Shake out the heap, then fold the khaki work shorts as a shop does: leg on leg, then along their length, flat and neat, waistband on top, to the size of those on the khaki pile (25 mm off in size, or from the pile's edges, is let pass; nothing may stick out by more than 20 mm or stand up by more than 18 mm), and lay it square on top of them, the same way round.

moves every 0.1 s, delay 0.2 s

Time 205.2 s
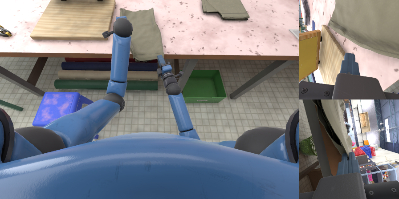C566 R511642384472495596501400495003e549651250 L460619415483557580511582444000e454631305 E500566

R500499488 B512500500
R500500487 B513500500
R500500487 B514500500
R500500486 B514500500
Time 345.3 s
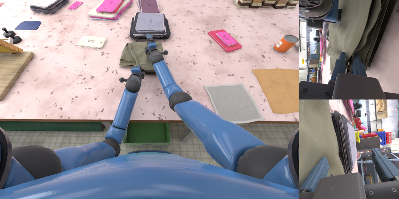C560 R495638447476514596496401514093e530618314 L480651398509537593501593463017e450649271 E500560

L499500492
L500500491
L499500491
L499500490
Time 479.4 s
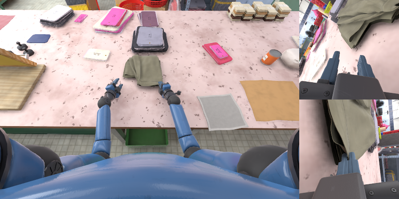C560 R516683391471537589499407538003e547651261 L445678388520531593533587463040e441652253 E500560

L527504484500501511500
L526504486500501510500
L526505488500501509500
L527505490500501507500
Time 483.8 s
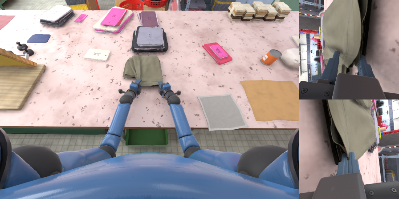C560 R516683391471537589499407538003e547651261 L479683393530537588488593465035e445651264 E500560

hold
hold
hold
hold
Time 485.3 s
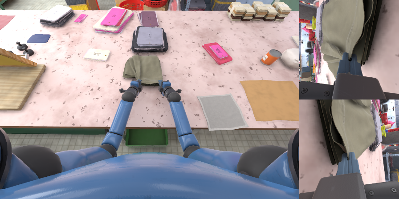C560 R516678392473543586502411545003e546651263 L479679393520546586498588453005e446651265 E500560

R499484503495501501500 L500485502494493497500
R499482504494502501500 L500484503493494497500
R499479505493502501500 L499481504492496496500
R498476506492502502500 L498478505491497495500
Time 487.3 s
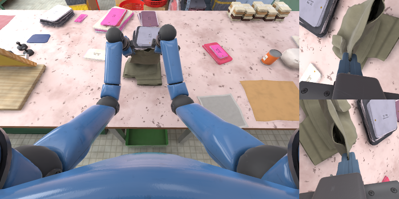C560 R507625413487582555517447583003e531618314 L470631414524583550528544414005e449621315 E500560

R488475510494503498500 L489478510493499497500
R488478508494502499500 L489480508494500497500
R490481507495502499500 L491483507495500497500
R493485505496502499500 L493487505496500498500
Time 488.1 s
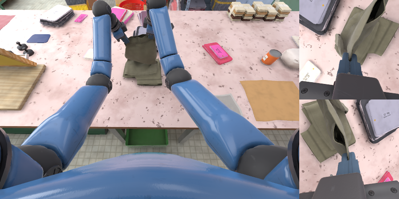C560 R499610419493590543521459589003e524595326 L463618421529588537530529409005e444603328 E500560

hold
hold
hold
R500499500
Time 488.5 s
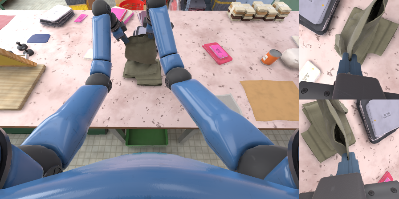C560 R499610419493590543521459589003e524595326 L463618421529588537531529409005e444603328 E500560

R501496500 L500496499
R501490499e500491500 L500490499e500492500
R500485499e500485499 L500484499e500485500
R500481499e499481500 L500480499e500481500
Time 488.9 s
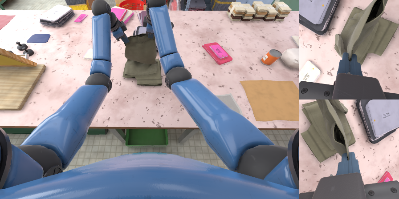C560 R499610419493590543521459589003e524594326 L463618420529588537531528409005e444603327 E500560

R500478498e499479500 L500478499e500480501
R500474499e499477501 L500474499e500477501
R500475500e499477501 L500475499e500478501
R500480499e499480500 L500480500e500480500
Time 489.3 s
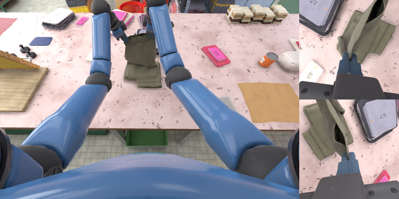C560 R499609419493590543521459589003e524594327 L463616421529588538531529409005e444602328 E500560

R500481499e500481499 L500482500e500481500
R500479500e499480500 L500480499e500481500
R500480499e499480500 L500480499e500481500
R500480499e500480500 L500479499e500480500
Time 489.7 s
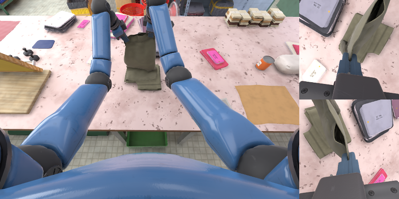C560 R499608419493590543521459589003e524594327 L463616421529588537531529409005e444602328 E500560

R500480499e500480500 L500480499e500480500
R500479499e500480500 L500479499e500480500
R500480499e500480500 L500480499e500481500
R500480499e500480500 L500480499e500480500
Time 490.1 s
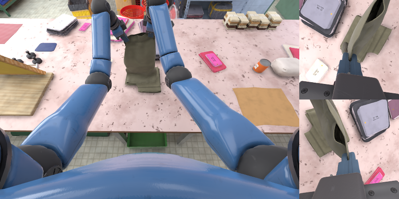C560 R499608419493590543521459589003e524594327 L463616421529588537531529409005e444602328 E500560

R500479499e500479500 L500479499e500480500
R500479499e500479500 L500479499e500480500
R500479499e500479500 L500478499e500479500
R500479499e500479500 L500478499e500479500
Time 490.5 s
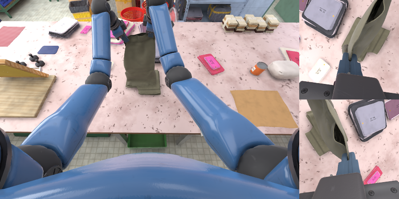C560 R499608419493590543521459589003e524594327 L463616420529588537531529409005e444603328 E500560

R500478499e500479500 L500478500e500479500
R500480500e500480500 L500480500e500480500
R500480500e500480500 L500480499e500481500
R500482499e500482499 L501483499e500482499
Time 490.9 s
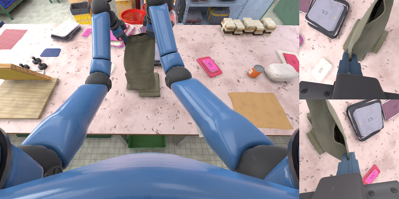C560 R499609419493590543521459589003e524594327 L463616421529588537531529409005e444602328 E500560

R500486499e500485498 L501487499e500484498
R500492499 L500492499
hold
hold
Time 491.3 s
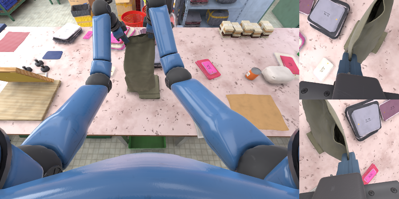C560 R499610420493590543521459589003e524595327 L463618421529588538531529409005e444603328 E500560

hold
hold
hold
hold
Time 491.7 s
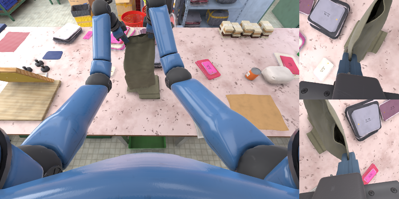C560 R499610419493590543521459589003e524595326 L463618421529588537531528409005e444603327 E500560

hold
hold
R499499498499501500500 L499498498499500500500
R497499497498501500500 L497498497498500500500
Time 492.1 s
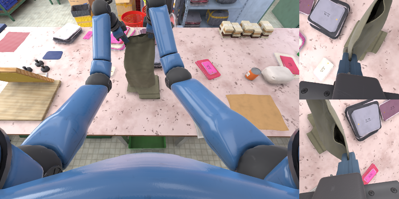C560 R499610419493590543521459589003e524595327 L463618421529588537531529409005e444603328 E500560

R495498496497501499500 L495498496497501499500
R493497495496501499500 L493498494495501499500
R491496494494501500500 L491497493494501499500
R490497493493501500500 L490497492494501499500
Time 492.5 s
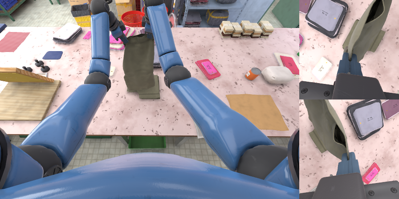C560 R497610418494592539522463590003e522592327 L461617419530590533530524408005e442601328 E500560

R490496493494501499500 L490497492494501499500
R490497493494501499500 L491497492493501500500
R491497493494501500500 L492497493494501500500
R493497494495501500500 L493498494495501499500
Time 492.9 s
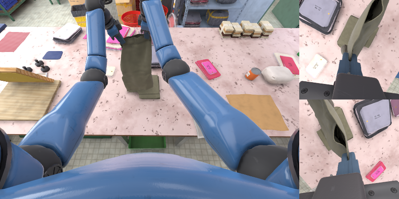C560 R493609416495595530523471593003e520584328 L457617416531592524529515405005e440598330 E500560

R495497496497501500500 L495498495496501499500
R496497497498501500500 L496498496497501500500
hold
hold
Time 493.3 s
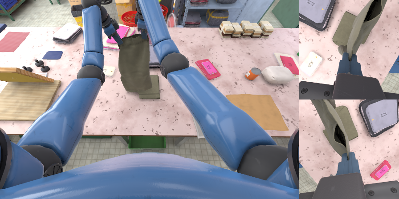C560 R490608414496597525524477594003e518580329 L454616414532593518527509404005e438595331 E500560

hold
hold
hold
hold
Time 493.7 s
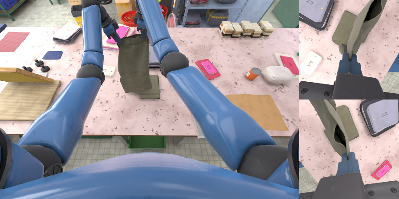C560 R490608414496597525524477594003e518579329 L454616414532593518527509404005e438595331 E500560

L500498499
hold
hold
hold
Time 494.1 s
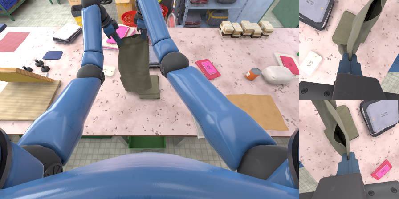C560 R490608414496597525524477594003e518579329 L454616414532593518527509404005e438595331 E500560

hold
hold
hold
hold
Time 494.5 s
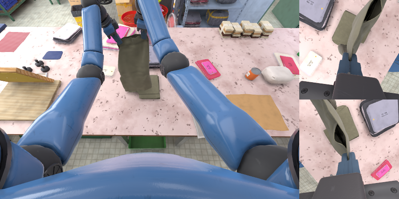C560 R490608414496597525524477594003e518579329 L454616414532593518527509404005e438595331 E500560

hold
hold
hold
hold
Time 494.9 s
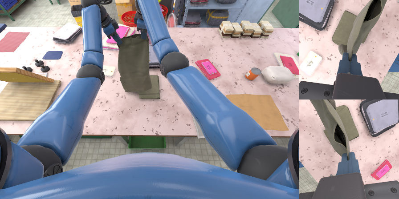C560 R490608414496597525524477594003e518579329 L454616414532593518527509404005e438595331 E500560

hold
hold
hold
hold
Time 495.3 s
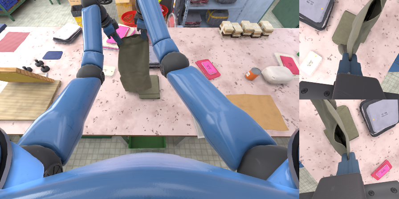C560 R490608414496597525524477594003e518579329 L454616414532593518527509404005e438595331 E500560

hold
hold
hold
hold
hold
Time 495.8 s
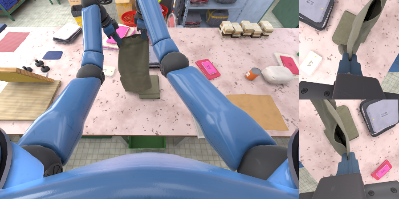C560 R490608414496597525524477594003e518579329 L454616414532593518527509404005e438595331 E500560

hold
R499498499500500499500 L500499499500500499500
R498497499500500498500 L499499499500500498500
R497496499500500497500 L498499499500500497500
R496495499499500497500 L497499499500500497500
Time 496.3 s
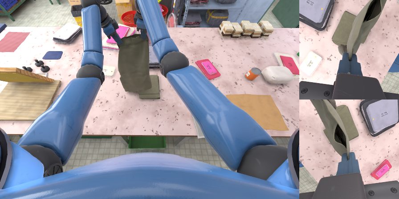C560 R489607414497597525524476594003e517578329 L454616414533593518527509404005e438595331 E500560

R495494499500500496500 L497499499500500496500
R495493499500500495500 L497499499500500495500
R495494499500500495500 L497499499500500495500
R495493499500500496500 L496499499500500495500
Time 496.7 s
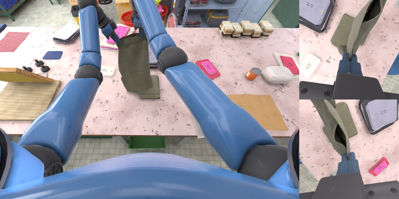C560 R487606414503597524523476594003e515572329 L453616414539590518528507404005e435596331 E500560

R496493499500500496500 L497499499499500495500
R496494499500500496500 L498498499499500496500
R497496499500500497500 L498498499500500497500
R498496498500500498500
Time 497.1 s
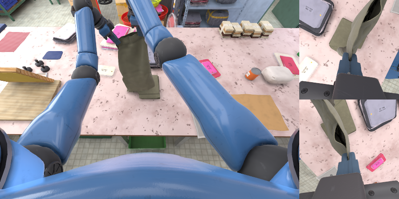C560 R486603414509597524521474594003e512566328 L452616414544588517528505404005e433596331 E500560

L499499499500500499500
L500499499
hold
hold
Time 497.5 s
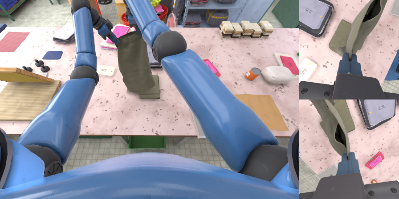C560 R485602414511596524521474594003e511561328 L451616414546587518528504404005e432596330 E500560

hold
hold
R500499499
hold
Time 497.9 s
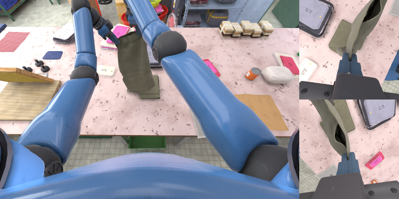C560 R485602414511596524521474594003e511561328 L451616414546587518528504404005e432596330 E500560

hold
hold
hold
hold
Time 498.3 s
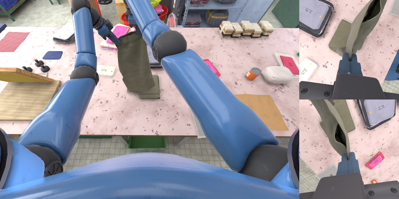C560 R485602414511596524521474594003e511560328 L451616414546587518528504404005e432596330 E500560

hold
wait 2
R498499498 L498499498
R497499496501500500500 L496499496501500500500
R494499495502499501500 L494499494501500501500
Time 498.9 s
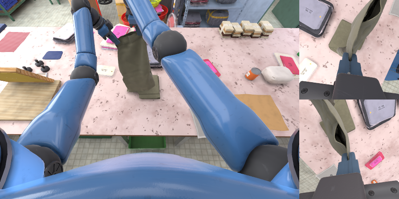C560 R485602414511596524521474594003e511560328 L451616414546587518528504404005e432596330 E500560

R492500493 L492499493501499501500
R491500492502499501500 L491498493502499501500
R491501492502499502500 L490499493502499502500
R491501493502499502500 L490499493502499502500
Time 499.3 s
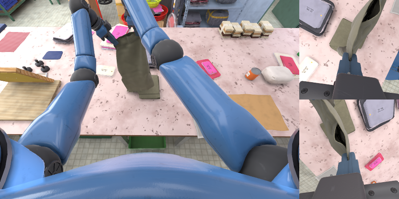C560 R482603412510596527520472594003e509570327 L448616412545587520529507405005e430600328 E500560

R491501494503499501500 L490499494503499501500
R492502495503500501500 L491500495503500501500
R492502495502500502500 L491499496502500501500
R491503496502499502500 L491501497501499502500
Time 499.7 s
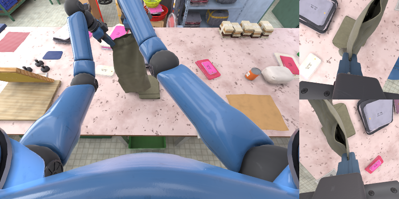C560 R478604409507595531519468593003e507577325 L443616410542587524530512405005e429604326 E500560

R491506497502499501500 L491504497501499502500
R494508498502499501500 L493506498502500501500
R497509499 L496508499502500501500
R500510500501500501500 L500509500502499500500
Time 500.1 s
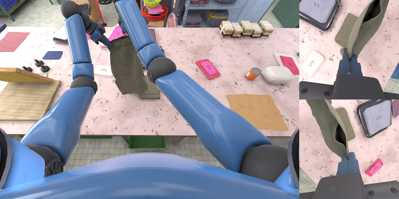C560 R474606408505594533519466592003e506582323 L439617409540588527530515406005e428607325 E500560

R503510501502500501500 L503510500
R506511501502499500500 L505510501501499500500
R507509501502499500500 L507509502502499500500
R508508501502500500500 L508508501502500500500
